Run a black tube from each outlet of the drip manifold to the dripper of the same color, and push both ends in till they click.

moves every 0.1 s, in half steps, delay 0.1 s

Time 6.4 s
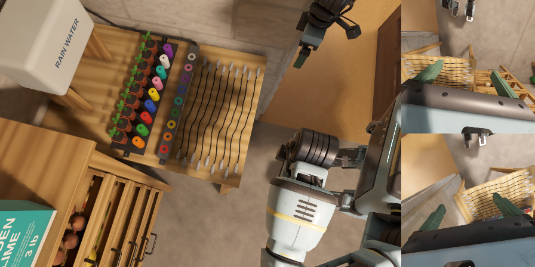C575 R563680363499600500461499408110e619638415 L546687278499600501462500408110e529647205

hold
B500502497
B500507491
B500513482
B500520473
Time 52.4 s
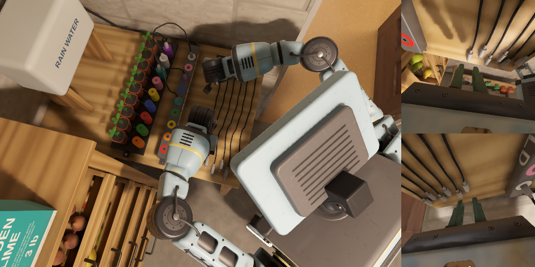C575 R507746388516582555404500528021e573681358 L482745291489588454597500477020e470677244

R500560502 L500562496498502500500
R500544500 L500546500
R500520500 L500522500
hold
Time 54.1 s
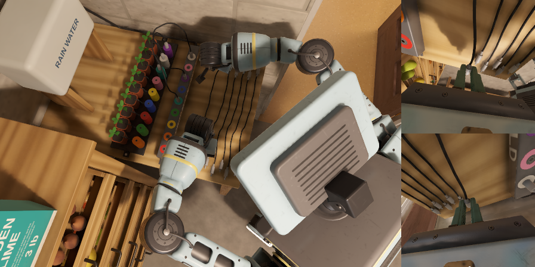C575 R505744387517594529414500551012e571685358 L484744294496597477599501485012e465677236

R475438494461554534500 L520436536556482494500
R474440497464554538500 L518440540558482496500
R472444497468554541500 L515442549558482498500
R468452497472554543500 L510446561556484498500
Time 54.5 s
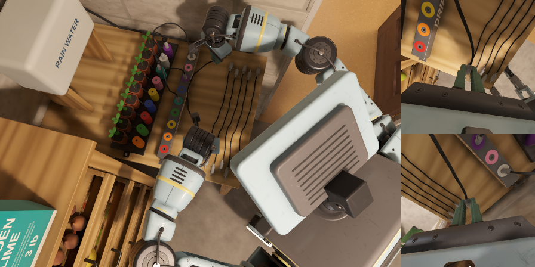C575 R499730386496600497441500581012e572684358 L488730302500598519600501498012e462671221

R464458498479556546500 L502450580557484502500
R460464498483554546500 L494452597557482504500
R456476498488550543500e557496528 L485460612553484505500e507500527
R454488499492544541500 L474470619547486505500e511506549
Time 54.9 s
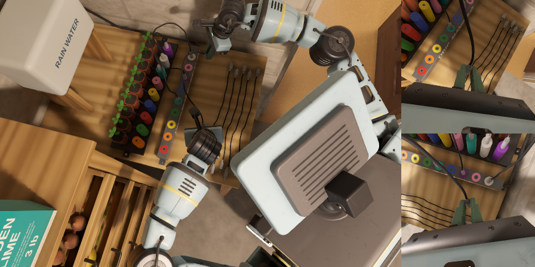C575 R491722385460591492478500598012e584683365 L488719320494582556599500511012e461670218

R456498500496540539500 L460482623541488506500e510518557
R458506504500538536500 L448494620537490506500e508532561
R465518508501532534500 L428510606531490507500e504546556
R471528511503526532500 L410526587527490507500e498556544
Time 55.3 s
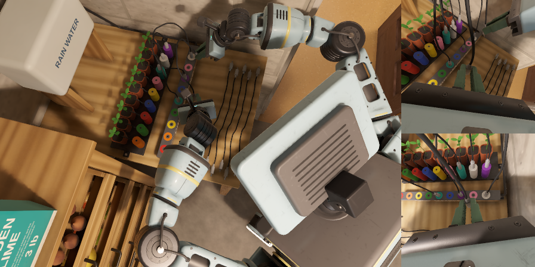C575 R482722386436577505508500600012e592683369 L479715345486563577598499519012e463674229

R479540514503518528500 L395546559519490506500e492558525
R485546516504512524500 L389558537510492503500e491556515
R483550516504510520500 L394556525508494503500e493550513
R475550513504508518500 L407550519506496503500
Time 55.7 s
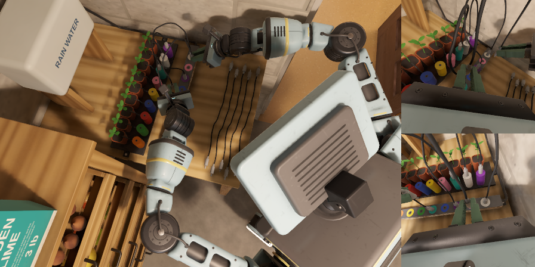C575 R478730389424562516520500598012e596687371 L457724357479552583597499525012e462685236

R473544511503506512500 L429536513504496504500
R475530509503504508500 L451524509504496502500
R486518505500504502500 L476514504
hold
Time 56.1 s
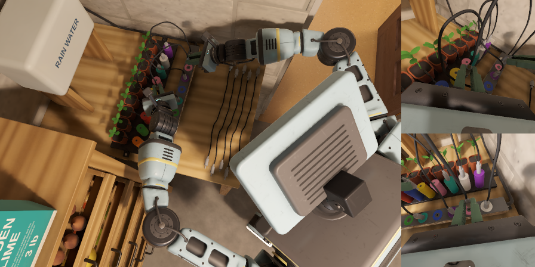C575 R473738391420556520524500597012e592693371 L444731360476549584596500527012e462692238

R500500500500500500500
hold
L500500500
hold
hold
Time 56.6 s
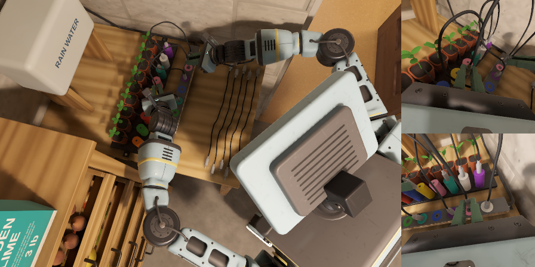C575 R472739391420556520524500597012e592694371 L444731360476549584596500527012e462693238

hold
R502506496 L497500510
R501514490 L494498523498500500500
R499518492 L491496533
R500516498 L490494539
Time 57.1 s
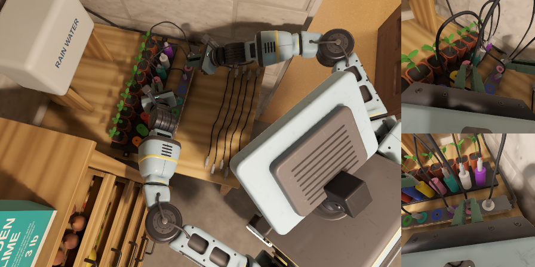C575 R472741390420556520525500597012e592694371 L443731363476549584596500527012e463693240

R498516500 L492498537
R496520500e492502497 L493500531498500500500
R496530500500500496500 L494500521
R500542500499500492500 L495500511
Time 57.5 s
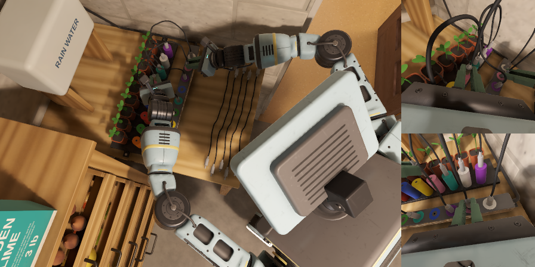C575 R472744390420556520524500597012e591696371 L441730370476550583596500527012e468695249

R502556502497500490500 L496508504
R502560502497502488500 L496504504
R502558500497502486500
L496502504500500498500
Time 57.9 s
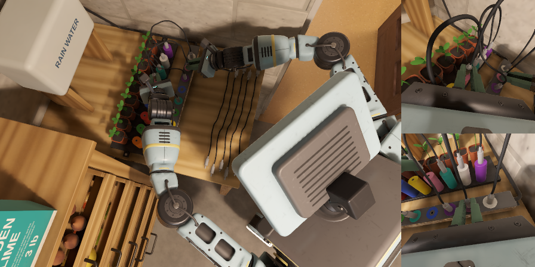C575 R472746390420557521525500597012e589697370 L441730371476550583596501527012e469696251

hold
R502548500497500488500
R502530500497500494500
R502510500500500500500
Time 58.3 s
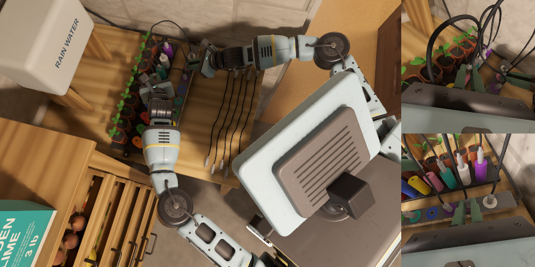C575 R472746390420557520525500597012e589697370 L441730371476550583596500527012e469696251

R502506500500500500500
hold
hold
hold
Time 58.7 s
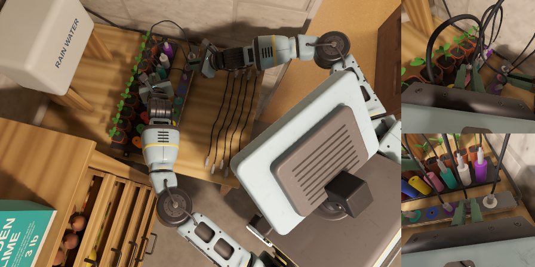C575 R472746390420556521524500597012e591697371 L441730371476550583596500527012e469696251

R500508500 L500506498
R500510500498500496500 L500512498
L500518500
L500524504
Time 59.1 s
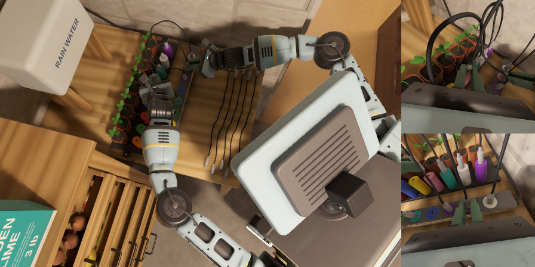C575 R472746390420556520524500597012e590697371 L441731371476550583596500527012e469696250

R502512500 L500534504496500498500
L500542500494500499500
R502512500500500496500 L502552498490500497500
L502558498485500495500
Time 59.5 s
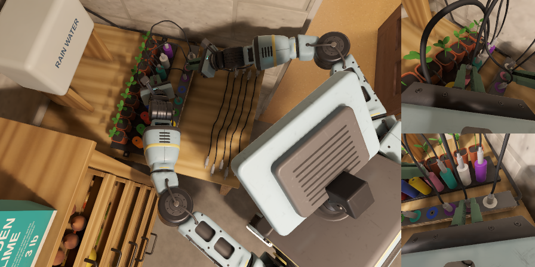C575 R472746390420556520524500597012e590697371 L441735371476550583596500527012e470699251

L502560498
hold
hold
L502546498490500497500
R500508502498500498500 L502526498494500499500
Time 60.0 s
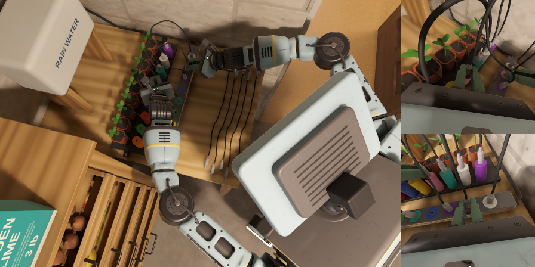C575 R472746390420556521525499597012e590698371 L441736371477551583596500527012e470700252

R500506502 L502506498500500500500
L502502498e498488496
hold
hold
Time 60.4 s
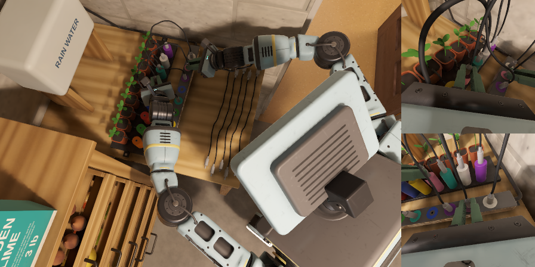C575 R472746390420556520524500597012e590697371 L441736371476550583596500527012e469699251

hold
R502506500500502498512 L502502498500500500512
hold
R500504500500500500500
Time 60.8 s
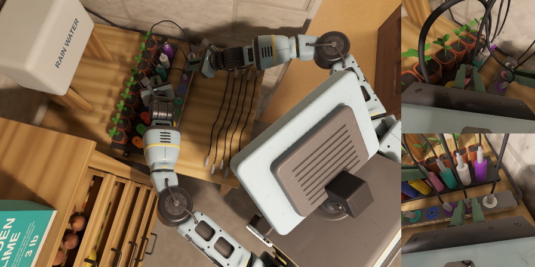C575 R472747390420556520525500597023e590697371 L441737371476550583596500527021e469698251

L500498500
R504496500 L503494490
R514492497 L507482471498500500500
R523484492500498498500 L513468448
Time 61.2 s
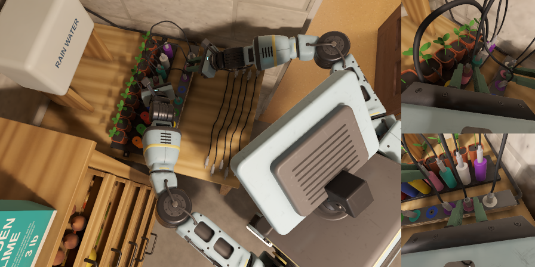C575 R473746390420556520525500597024e591697371 L441736370476550583596500527024e469697250

R529480487500496496500e527476507 L523456429496500498500
R532478483499492492500e527464507 L532452414490498497500e470438423
R536478474496488484500 L541448405481496494500e480430424
R535480466498480476500 L549450409473496491500e494428438
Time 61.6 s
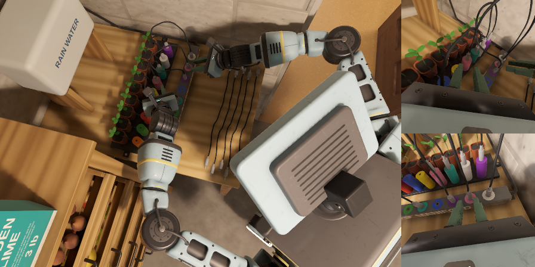C575 R478743387421559518522500598024e596693372 L446728356476554581596500528024e462687236

R536492456497468466500 L556466416463500488500
R535494452496460460500 L561474424457506488500
R545496451500456456500 L565484427455514488500
R556498454505450451500 L569492425453522489500
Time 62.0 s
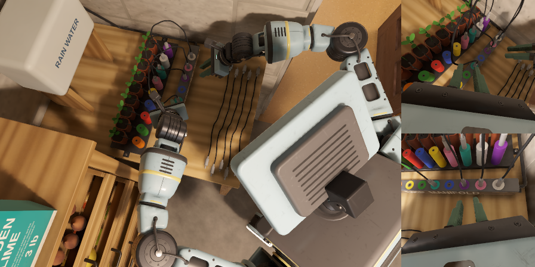C575 R487740377438578498497500600024e598688372 L459719336482575563596501527024e462674226

R561500466509448451500 L565506427453526489500
R560502480513448450500 L563520431453526491500
R560504498519450452500 L558536436453526493500e510492515
R560506512524450455500 L554546436453524495500
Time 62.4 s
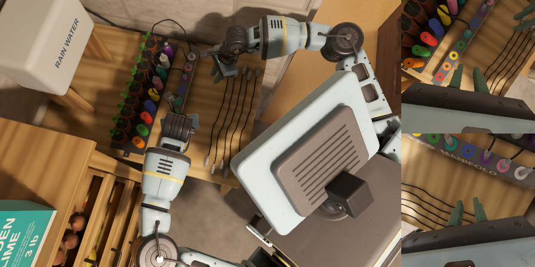C575 R500740371472595488460500592024e593685370 L472721321496593536600501510024e463670225

R555506525528450459500 L550554437454520499500
R550508533530450461500 L546556439454520501500
R542508542534450462500 L540554442454520501500
R533508551539450466500 L534548442454518503500
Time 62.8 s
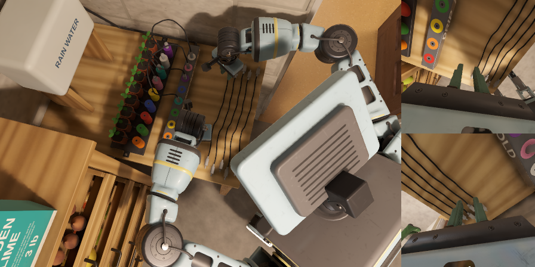C575 R511741376504600504429500570024e586681366 L482733308500600504600501494024e465670231

R520510558541452470500e476482480 L533542444456518504500
R512514559542454476500 L527538449460518506500
R505518552538458482500 L520538458464516506500
R504526540535464486500 L515538470470512505500e520512542
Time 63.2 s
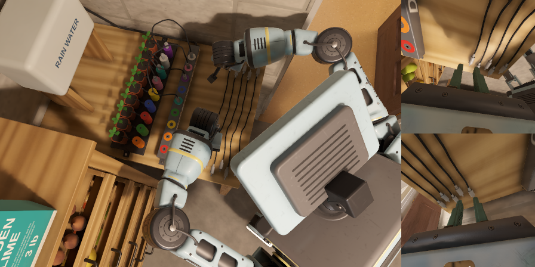C575 R515743387516593534411500545024e581678362 L488741298495597476598500482024e468673239

R500530524525474491500 L508536483478508504500
R499528510516482494500 L503530492484506504500
R500518502508490497500 L502520496
hold
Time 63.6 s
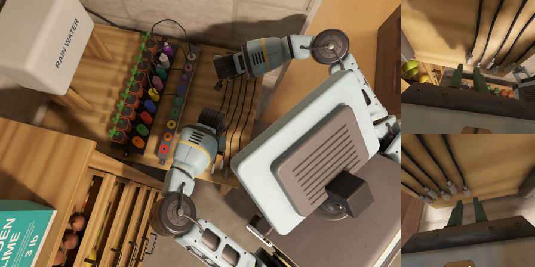C575 R516749393514583554403500525024e581679362 L490749293490591460597500475024e472676246

L500500500
hold
hold
R498514504500502500496 L498514502500500500496
R499528506500504500500 L496526504
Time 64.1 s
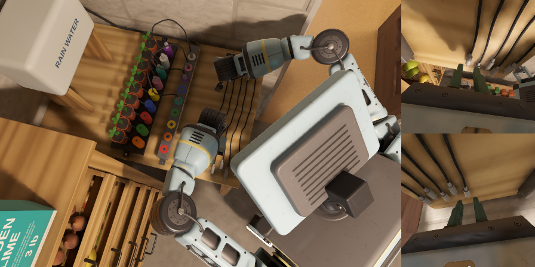C575 R516750393514582555403500524024e581679362 L490750293490591459597500475024e472676247

R498534504 L498534502500498500500
R500530500 L500530500
R500520500 L500522500
R500512500 L500512500
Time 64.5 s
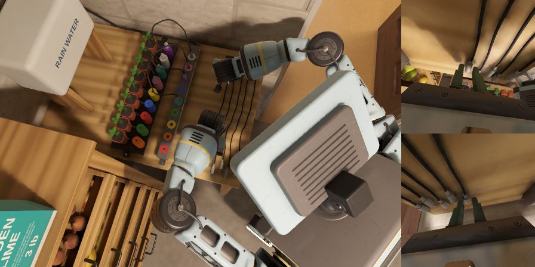C575 R515755393515582555403500525020e579683362 L490755294490591459597500476020e471680248

hold
L500502500
R500500500500500500480 L500502500500500500480
hold
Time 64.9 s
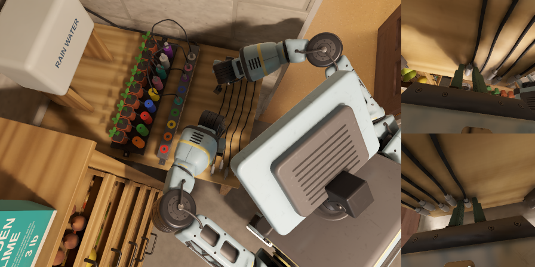C575 R515757393514582555403500525020e579683363 L490757294490591459597500476020e471681249

hold
hold
hold
hold
R495480494490508503500 L500482504510492497500
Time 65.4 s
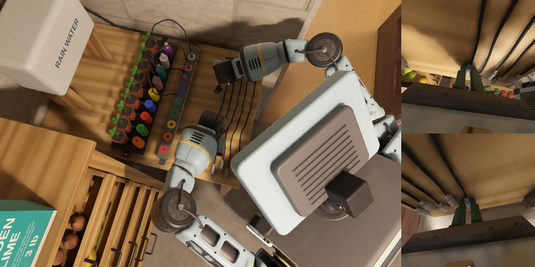C575 R515757393514582555403500525012e579683363 L490757294490591459597500476012e471681249

R491458489479520506500 L501462508522482496500
R482438484469530511500 L501444512534470497500
R474430479461538516500 L503438514542462496500
R463426476456544523500 L502438516550456499500e478454418
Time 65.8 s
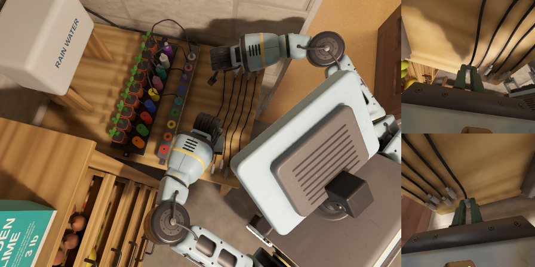C575 R513748391517591538409500541012e579682362 L490749296497597476600501492012e468676241

R457426472455548529500 L500442518555452503500
R453430471457548534500 L500446518555452509500
R449432471460548538500 L500448518556452512500e493470432
R445438469464548540500 L498452520552452519500e491490451
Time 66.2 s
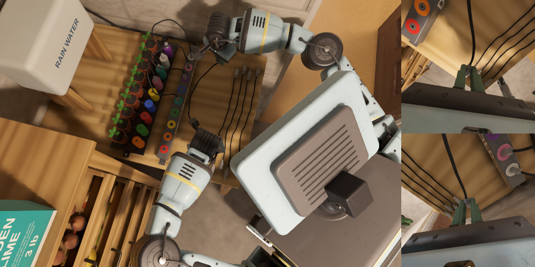C575 R505734386505600506425500567012e576681360 L490738299497599510597501522012e464667224

R440442466468548543500 L490456523551452523500e488514477
R432446463471548547500 L483458528549452527500e496510500
R424450459475548551500 L475460533545452532500e513488525
R411462453481548552500 L462466540544450538500
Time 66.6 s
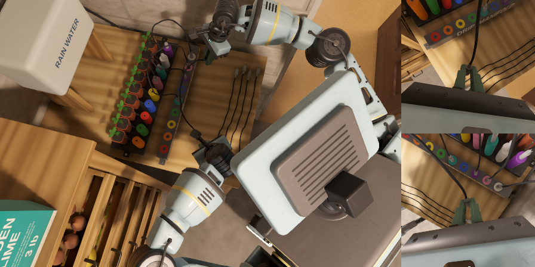C575 R489719377466593484458500591012e580680362 L488727304468584543581500559012e463667217

R400470446485546554500 L448474547540452540500
R390488445489542551500e496500498 L437490551532456537500
R384506449494538545500e466498481 L431506553526462534500
R384530461497528534500e438508466 L425530552519472528500
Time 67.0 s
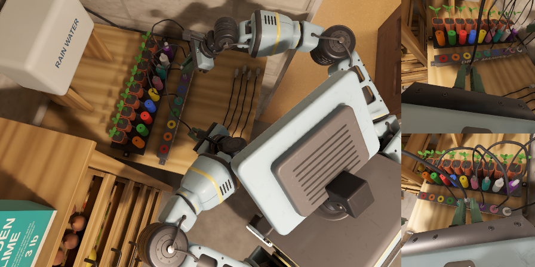C575 R468714367431572493490500600012e583680364 L477722314433559546557500582012e468664230

R387548471501520526500e419526456 L424550548512480523500
R400558484502514518500 L428556541508486515500
R419558490503510512500 L437554534505490512500e502546536
R443546498503508510500 L452544523503492508500e503534526
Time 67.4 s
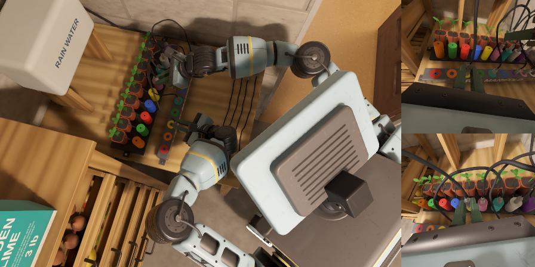C575 R445724362419559503504501600012e568685356 L461732324419544539544500590012e471673243

R462534498 L467532515502496504500e502526518
R482520500502502504500 L483516508500498502500
R494508499 L494506503
R500502500502500500500 L500500500500500500500
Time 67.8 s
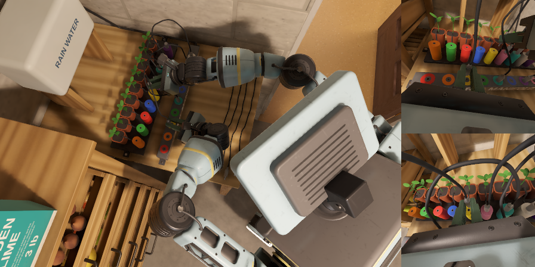C575 R439730361417556506508501600012e560692350 L455737327417541538541500591012e471678247

hold
hold
R500500500
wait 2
R502504496 L504510504
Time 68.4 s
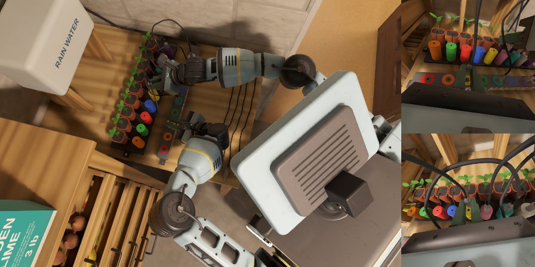C575 R439730361417556506508500600012e560692350 L455737327417541538541500591012e471678247

R501508492 L507520507
R501512492 L507522507
R501514494 L502516504
R502514496 L498518502
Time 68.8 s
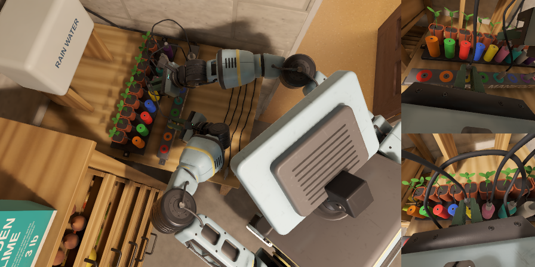C575 R439732360417556506508500600012e560692350 L456741328417541537541500591012e471681249

R500514498 L496524502
R498516500 L498532502498500496500
R496520500 L500540500497500494500
R496524500500500498500 L502544498497500492500e498516504
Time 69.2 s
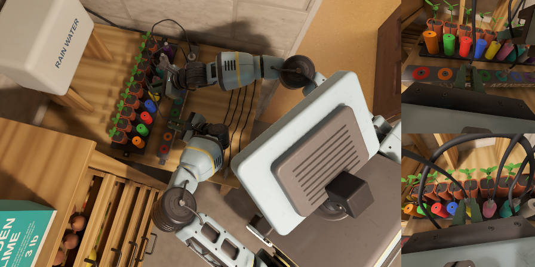C575 R439735359417556506508500600012e560693350 L456745329417541537541500591012e471684250

R498528500500500496500 L502550498495502488500
R500536500499500492500 L502544498
R500540500499500490500 L502542498
R500552500497500488500 L502534498493500491500
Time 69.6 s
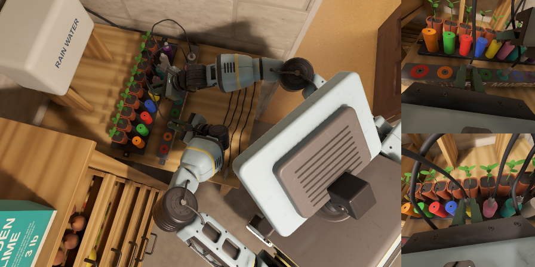C575 R439736359417556507508499600012e559695349 L456746329417540538541499591012e471685250

R500560500496500484500 L502528498
R500554500 L502522500495500492500
R502550500499500488500 L502518500
R502530502499500494500 L502512500498500496500
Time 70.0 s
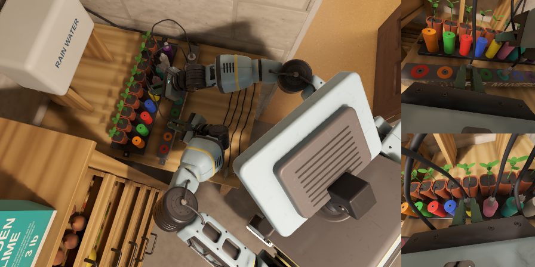C575 R438738359418557507508500600012e559696349 L456746329417540538541500591012e471685250

R502508500500498500500 L502506500498500498500
R502504500 L502504500
hold
hold
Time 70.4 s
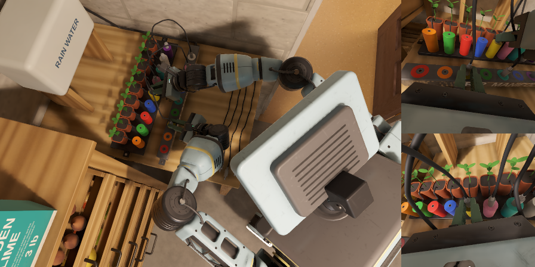C575 R438738359417556506507500600012e560695350 L456746329417541537541500591012e471684250

R500504500500500498512 L502504498500502498512
hold
L498500500500500500500
hold
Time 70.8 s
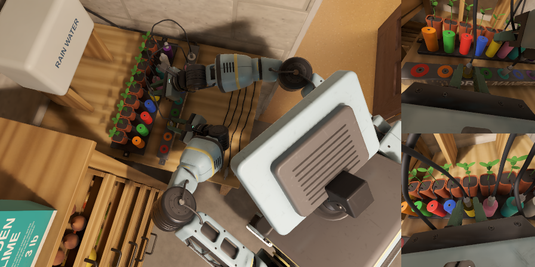C575 R438738360418557506507500600024e560696350 L456747329417541538542499591024e471684250

R512492499 L504498498
R532480499 L512496495
R554462499 L521490492498500498500
R576452496500498498500 L529486489498502498500
